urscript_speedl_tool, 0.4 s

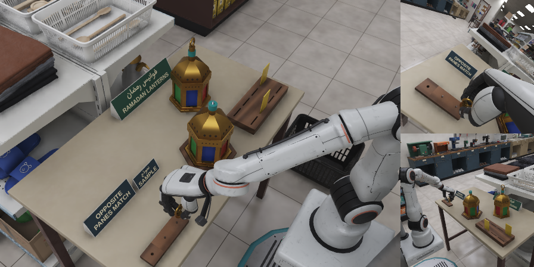R -17 990 557, -1 100 0, -86 -1 51, 14, tips 22 47 177, 33 83 178, 9 82 178, -14 57 87, -30 57 78. Base. Camera 1059, 4 75 66, 100 -5 0

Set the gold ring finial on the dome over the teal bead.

speedl(in_tool([-0.148, 0.028, -0.163, 0.00, 0.00, -0.44]), a=5)
rq_move(255)
set_thumb([0.000, 0.007, -0.001])
set_index([0.001, -0.003, 0.000])
set_middle([0.000, -0.004, -0.002])
set_ring([0.001, 0.002, -0.012])
set_little([-0.002, 0.004, -0.011])
set_base([0.000, 0.000, 0.000])
